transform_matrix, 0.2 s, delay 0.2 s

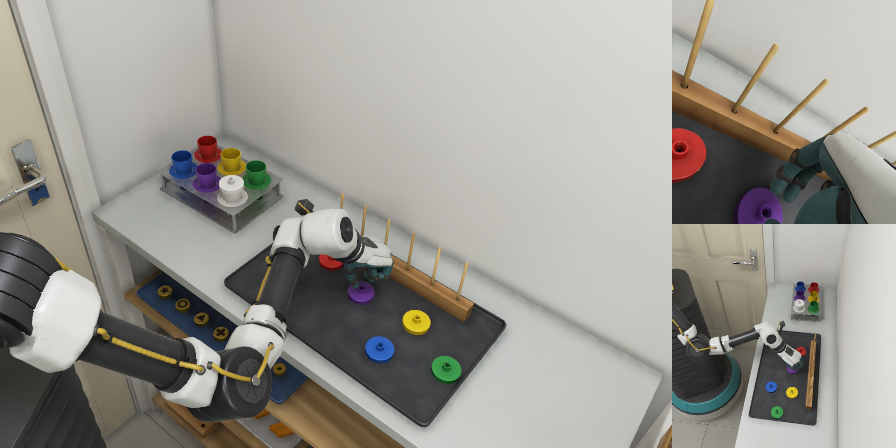R 475 -550 902, 0 0 -100, 71 -71 0, 22, tips 15 29 124, 24 65 125, 7 66 125, -10 40 66, -22 39 60. Base. Camera -370 -571 1815, 74 7 -67, 14 -99 5
matrix: 0.708 0.706 -0.002 0.475 0.706 -0.708 -0.004 -0.550 -0.004 0.002 -1.000 0.902; gripper: 0.022; thumb: 0.015 0.029 0.124; index: 0.024 0.065 0.125; middle: 0.007 0.066 0.125; ring: -0.010 0.040 0.066; little: -0.022 0.039 0.060
base: 0.000 0.000 0.000

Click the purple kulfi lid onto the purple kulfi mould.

matrix: 0.708 0.706 0.002 0.476 0.706 -0.708 -0.006 -0.550 -0.003 0.005 -1.000 0.882; gripper: 0.013; thumb: 0.015 0.033 0.124; index: 0.023 0.060 0.125; middle: 0.007 0.061 0.125; ring: -0.010 0.040 0.065; little: -0.021 0.039 0.059
